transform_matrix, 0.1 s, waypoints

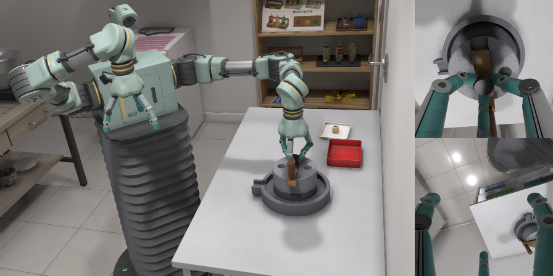R 439 -108 393, 0 0 -100, 0 100 0, 142, tips 0 -82 147, 71 41 147, -71 41 147. L 548 357 157, 0 0 -100, 31 95 0, 27, tips 0 21 146, 19 -10 147, -19 -11 146. Base. Camera 1614 -349 953, -82 32 -48, 42 90 -11
right matrix: -1.000 0.002 -0.003 0.439 0.002 1.000 0.000 -0.108 0.003 0.000 -1.000 0.393; gripper: 0.142; thumb: 0.000 -0.082 0.147; index: 0.071 0.041 0.147; middle: -0.071 0.041 0.147
left matrix: -0.951 0.309 0.002 0.548 0.309 0.951 0.000 0.357 -0.002 0.001 -1.000 0.157; gripper: 0.027; thumb: 0.000 0.021 0.146; index: 0.019 -0.010 0.147; middle: -0.019 -0.011 0.146
base: 0.000 0.000 0.000

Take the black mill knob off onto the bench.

right matrix: -1.000 0.002 -0.001 0.439 0.002 1.000 0.001 -0.108 0.001 0.001 -1.000 0.393
left matrix: -0.998 -0.062 0.001 0.548 -0.062 0.998 0.000 0.357 -0.001 0.000 -1.000 0.159; gripper: 0.013; thumb: 0.000 0.008 0.140; index: 0.002 0.000 0.138; middle: -0.003 -0.002 0.138
